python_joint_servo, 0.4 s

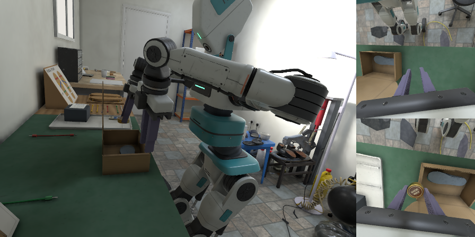R joints 95 36 -88 115 -98 91 -102, 454 -121 128, 25 -1 -97, 0 100 -1, 54. L joints 107 68 -93 105 -70 92 -130, 424 291 182, 0 -24 -97, -19 95 -24, 30. Torso joints 312. Base. Camera 539 824 422, -34 -90 -27, -94 31 12
right.servo_j([1.661, 0.633, -1.532, 2.005, -1.719, 1.580, -1.780])
right.gripper.move(0.054)
left.servo_j([1.865, 1.181, -1.622, 1.837, -1.213, 1.601, -2.262])
left.gripper.move(0.030)
torso.move(0.312)
base.move(0.000, 0.000, 0.000)

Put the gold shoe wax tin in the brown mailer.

right.servo_j([1.654, 0.251, -1.536, 1.727, -1.742, 1.582, -1.688])
right.gripper.move(0.042)
left.servo_j([1.865, 1.182, -1.621, 1.837, -1.212, 1.600, -2.263])
base.move(0.000, 0.000, 0.001)
